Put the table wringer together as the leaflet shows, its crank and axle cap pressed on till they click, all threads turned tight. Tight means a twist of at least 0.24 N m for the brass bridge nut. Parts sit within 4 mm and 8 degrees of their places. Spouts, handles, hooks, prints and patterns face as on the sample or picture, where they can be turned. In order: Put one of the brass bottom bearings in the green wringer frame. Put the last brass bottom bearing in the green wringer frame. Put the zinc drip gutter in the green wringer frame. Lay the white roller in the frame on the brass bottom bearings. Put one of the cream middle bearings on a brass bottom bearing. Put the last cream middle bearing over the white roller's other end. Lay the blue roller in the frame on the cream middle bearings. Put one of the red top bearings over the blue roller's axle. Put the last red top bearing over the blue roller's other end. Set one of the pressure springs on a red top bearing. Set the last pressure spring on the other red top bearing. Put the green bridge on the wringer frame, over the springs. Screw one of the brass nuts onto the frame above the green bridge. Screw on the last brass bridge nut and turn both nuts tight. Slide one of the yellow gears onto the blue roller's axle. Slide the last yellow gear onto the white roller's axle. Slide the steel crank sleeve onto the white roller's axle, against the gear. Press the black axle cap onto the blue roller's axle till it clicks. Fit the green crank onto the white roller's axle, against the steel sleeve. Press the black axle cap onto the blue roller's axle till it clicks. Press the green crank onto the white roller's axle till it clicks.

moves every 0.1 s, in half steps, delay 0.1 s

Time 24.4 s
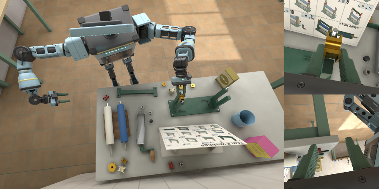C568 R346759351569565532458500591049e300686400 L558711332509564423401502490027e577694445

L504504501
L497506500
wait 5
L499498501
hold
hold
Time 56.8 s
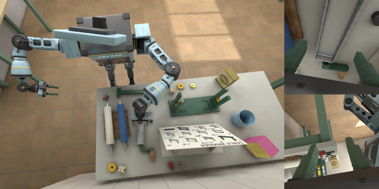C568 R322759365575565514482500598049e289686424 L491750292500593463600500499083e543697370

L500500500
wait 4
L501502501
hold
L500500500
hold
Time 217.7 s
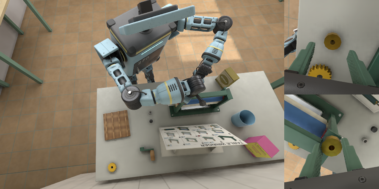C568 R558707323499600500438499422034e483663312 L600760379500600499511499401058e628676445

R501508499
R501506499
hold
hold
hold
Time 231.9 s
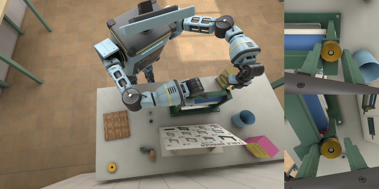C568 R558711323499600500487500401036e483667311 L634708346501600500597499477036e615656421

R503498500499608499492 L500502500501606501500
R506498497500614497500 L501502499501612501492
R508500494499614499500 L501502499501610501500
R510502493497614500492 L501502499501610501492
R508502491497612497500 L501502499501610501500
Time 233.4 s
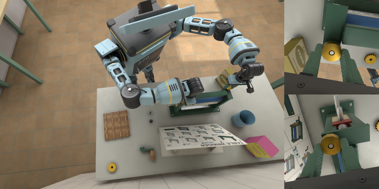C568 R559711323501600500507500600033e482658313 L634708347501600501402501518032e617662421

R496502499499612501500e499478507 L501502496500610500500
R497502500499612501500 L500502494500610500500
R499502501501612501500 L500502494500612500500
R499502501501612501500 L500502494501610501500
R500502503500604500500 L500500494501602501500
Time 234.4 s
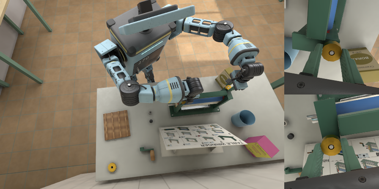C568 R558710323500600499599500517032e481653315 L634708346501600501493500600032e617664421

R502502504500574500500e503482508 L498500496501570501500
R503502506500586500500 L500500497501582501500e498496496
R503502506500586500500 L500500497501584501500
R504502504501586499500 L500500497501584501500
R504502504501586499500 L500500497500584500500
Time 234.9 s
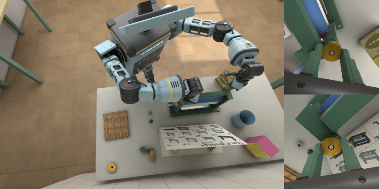C568 R557710323500600499584500446032e481649316 L634708346501600500561499579032e618665421

R506502505501588499500 L500500497500586500500
R507504504501582499500 L500500497501580501500
R507502504501552499500 L501500499500548500500
R507502504501512499512 L501500499500510500512
R509502503501458499500 L501500499500458500500
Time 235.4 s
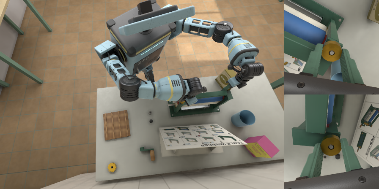C568 R557711323500600499545500411035e481646318 L634708346501600500593499538032e618666421

R506502503500414500500 L501500499500412500500
R501500499500394500500 L500502500500392500500
R499500499500390500500e497514492 L497500500499392499500e497490500
R499500499500392500500 L500500500499392499500
R500500500500392500500 L500500500500390500500
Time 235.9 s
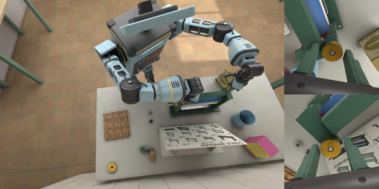C568 R558710323500600499598500483044e482650316 L634708346501600500525500597044e617664421

R500502500500390500500 L500506500500390500500
R501500499500388500500 L501500499499388499500
R499498501500390500500 L501498501499388499500
R497500509501388501500 L500500503500390500500
R496504507501388501500 L497498503499390499500
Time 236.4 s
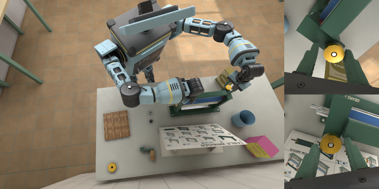C568 R558710323500600499565500576044e482656313 L635708346501600501429500571044e617664420

R499502501500390500500e501510496 L499498501499390499500e500488503
R499502499500390500500 L501502499499390499500
R500500500500388500500 L500500500499390499500
R499500501499390501500 L497498500499390499500
R499500501499390501500 L500500500500392500500
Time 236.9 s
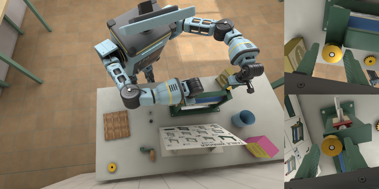C568 R558710323500600500469500595044e482659312 L634708346501600501403502475044e617661421

R500500500500388500500 L500500500499390501500
R501500499501390501500 L500500500499390499500
R500500497500392500500e500506500 L500500500499390499500
R500500500500390500500 L500500500499388499500
R499500501500388500500 L500500500500388500500
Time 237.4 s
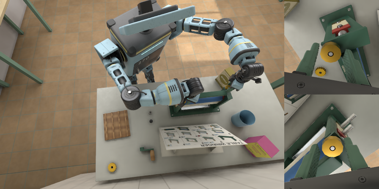C568 R558710323500600500402500522044e482662312 L634708346501600500472500404044e616660421

R500502500500388500500 L500504500500390500500
R501500499500390500500 L501502501500390500500e497486500
R500498500500390500500 L501498501499390499500
R499500501500390500500 L500498500499390499500
R500498500500390500500e500502500 L500500500500390500500
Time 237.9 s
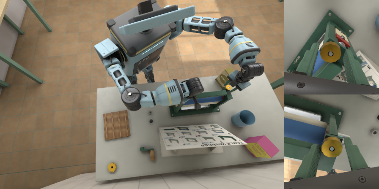C568 R558710323500600500432500427044e483666311 L634708346501600500568499427044e616657421

R500500500500390500500 L500502500500390500500
R500500500500396500500 L499500499500396500500
R500502500500436500500 L499498499500436500500
R500500500500484500492 L500500500500484500492
R500500500499542501500 L501500501500542500500
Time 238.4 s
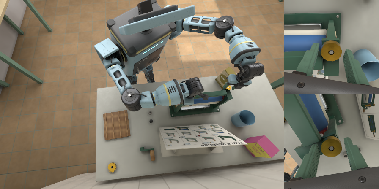C568 R558710323500600500493500400044e483667311 L634708346501600501599499486041e615656420

R500500500499588501500 L500500500500588500500
R500500500500606500492 L501502501500606500492
R500500500500610500500 L500502500501610501500
R501500499500612500492e499486501 L503500500501612501492
R501500499500610500500 L503500500500610500500
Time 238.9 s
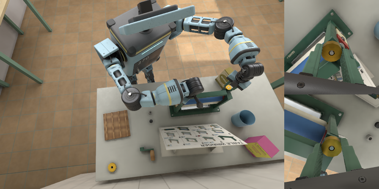C568 R558710323500600500416500446032e483665311 L634708346501600501547500412032e616659421

R501500499500610500492 L503500497500610500492
R501500499500610500500 L503500497500610500500e500502497
R501500499500610500500 L503500497500610500500
R503500500500610500500 L503500497501610501500
R503500500500612500500 L503500497501612501500
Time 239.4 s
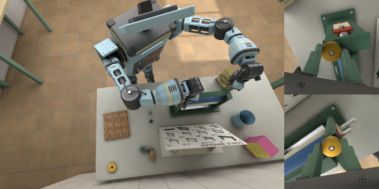C568 R558710323500600500411500545032e482662312 L634708346501600501449501414032e617660421

R503500500499610499500 L503500497500610500500
R503500500499610499500e497482503 L503500497500610500500
R503500500500612500500 L503500497500612500500
R503500500500610500500 L501500496500610500500
R503500500499610499500 L501500496501610501500e497500497
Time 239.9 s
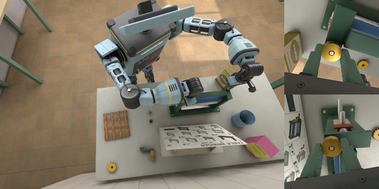C568 R558710323500600500493500600032e482659312 L634708347501600501400501500032e617663421

R503500500500612500500 L501500496501612501500
R503500500500612500500 L501500496501612501500
R503500500499608499500 L501500496500610503500
R503500500500610500500e500478508 L501500496500610503500
R503500500500610500500 L501500496501610501500
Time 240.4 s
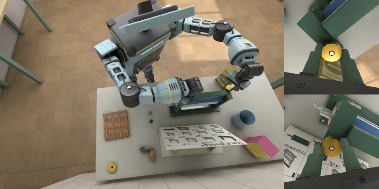C568 R558710323500600500582500557032e481655314 L634708347501600501449500586032e617664421

R503500500500610500500 L501500496501610501500
R503500500500610500500 L500500497501610501500
R503500500500610500500 L500500497501610501500
R503500500500610500500 L500500497501612501500
R503500500500610500500 L500500497503610500500e497496494
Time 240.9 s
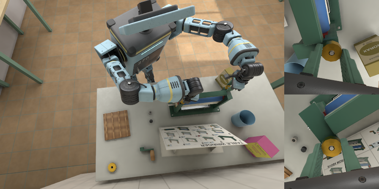C568 R558710323500600500591500459032e481650316 L634708346501600500548500588032e618665421

R503500500500610500500 L500500497503612500500
R503500500500602500500e503476514 L500500497501604499500
R503500500500564500500 L501500499501564499500
R503500500500516500512 L501500499501516499512
R503500500500458500500 L501500499501460499500
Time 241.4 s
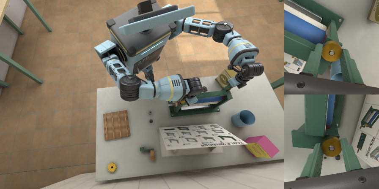C568 R558711323500600500544500410035e482646318 L634708346501600500593499538032e618665421

R501500499500412500500 L501500499500412500500
R499500499499394501500 L501500499499392499500
R499500499499390501500 L501500499500388497500
R500500500500390500500 L501500499499388499500
R500502497500390500500 L500500497499388499500
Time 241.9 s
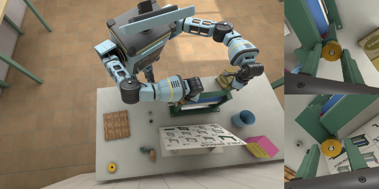C568 R558710323500600499598500483044e481651315 L634708346501600500525499597044e618665421

R500500500500390500500 L500500500500390500500
R500500500500390500500e501512496 L500500500500390500500e497490500
R500500500500390500500 L500500500499390499500
R500500500500398500500 L500498500499396499500
R500500500500436500500 L500500500500434500500
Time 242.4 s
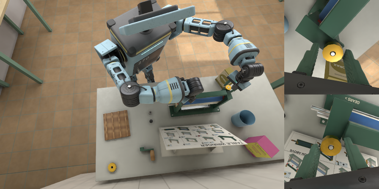C568 R558710323500600500567500574044e481656313 L634708346501600500431500572044e617663420

R500500500500476500500
hold
hold
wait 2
L499500501
hold
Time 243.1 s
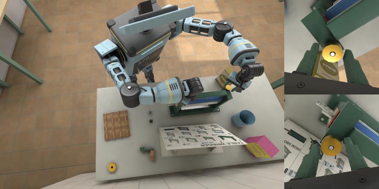C568 R558710323500600500559500581044e481656313 L634708346501600501424500565044e617663420

hold
L500498500
hold
hold
R500500500500460500500 L500500500500454500500
R500500500500418500500 L500500500499408499500
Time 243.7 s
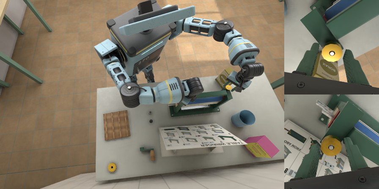C568 R558710323500600500556500583044e482657313 L634708346501600501421500562044e617663420

R499500499500402500500 L500500500499390499500
R500500500500400500500 L500500500499390499500
R500500500500400500500e501508499 L500500500500390500500e497490500
R500500500500400500500 L500500500500390500500
R500500500500400500500 L500500500499390499500
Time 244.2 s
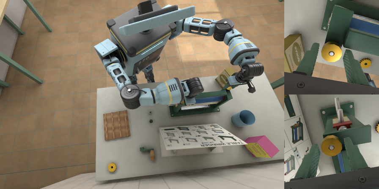C568 R558710323500600500468500595044e482660312 L634708346501600501406501465044e617661421

R500500500500402500500 L500500500499390499500
R500498500500400500500 L501500501500390500500
R500500500500400500500 L501500501500390500500
R500500500500402500500 L500500500499390499500
R500500500500400500500e500504500 L500500500499390499500e496488502
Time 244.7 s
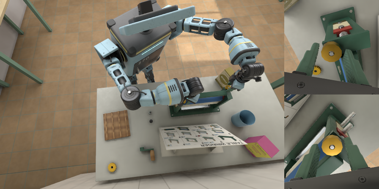C568 R558710323500600500405500530044e482663311 L634708346501600501482501402044e617660421

R500500500500400500500 L499500501500390500500
R500500500500400500500 L500498500500388500500
R500502500500400500500 L500502500500388500500
R500500500500400500500 L500500500499390499500
R500498500500400500500 L500500500499390499500
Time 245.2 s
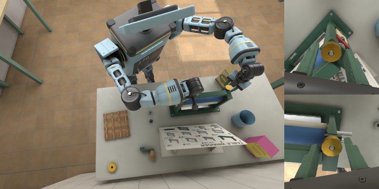C568 R558710323500600500419500441044e483665311 L634708346501600500575500434044e616658421

R500500500500400500500 L500500500500396500500
R500500500500400500500 L500500500500436500500
R499500499499408501500 L500500500500486500492
R500500500499442501500e500496500 L500498500500542500500
R501500501500486500492 L500498500500588500492e501500499
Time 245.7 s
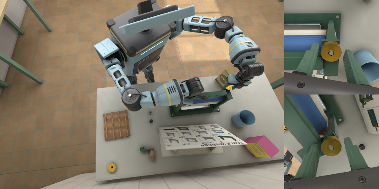C568 R558710323500600499494499400044e483667311 L634708346501600500598499482036e616657421

R500500500500542500500 L501500501501606501500
R500498500500588500500 L503500500501610501492
R500500500500608500492 L501502499500612500500
R500500500500610500500 L501502499500610500500
R500500500500612500492 L501502499500610500492
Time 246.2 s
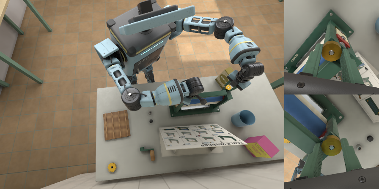C568 R558710323500600500438500421032e483665311 L634708346501600501538500408032e616659421

R500500500500610500500 L501502499500610500500
R500500500500610500492 L501502499501612501500
R500500500500610500500e497484503 L501500499501610501500
R500500500500610500500 L501500499500610500500
R500500500500608500500 L501500499500608500500
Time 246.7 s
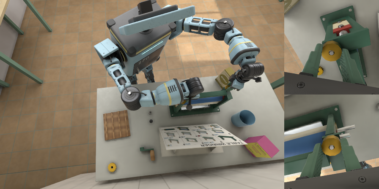C568 R558710323500600500401500513032e482662312 L634708346501600501440501420032e617661421

R500500500500610500500 L501500499500610500500
R500500500500612500500 L501500499500612500500e500500500
R500500500500612500500 L501500499501612501500
R500500500500612500500 L501500499501612501500
R500500500500610500500 L501500499500610500500
